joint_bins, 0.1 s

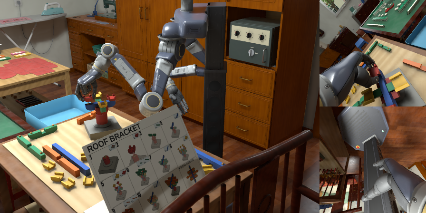R joints -3 -34 9 112 39 -115 77, 85 -82 763, -42 90 -13, -31 -27 -91, 96, tips 15 -12 123, 21 106 124, 4 106 125, -13 107 122, -28 104 102. L joints 71 54 -56 115 32 -104 39, 448 381 991, 2 1 -100, -86 -51 -2, 31, tips 15 -24 124, 24 -70 125, 6 -70 125, -10 -43 55, -22 -42 51. Torso joints 558. Base. Camera -141 1844 1606, 16 -90 -40, -99 -16 -3

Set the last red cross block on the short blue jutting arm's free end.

128 128 128 128 128 128 128 255 128 128 128 128 128 128 128 128 128 128 128 128 128 128 128 131 124 128 130 127 132 127 43 128 128 128 128 128 128 128 128 128 128 128 128 128 128 128 128 128 128 128
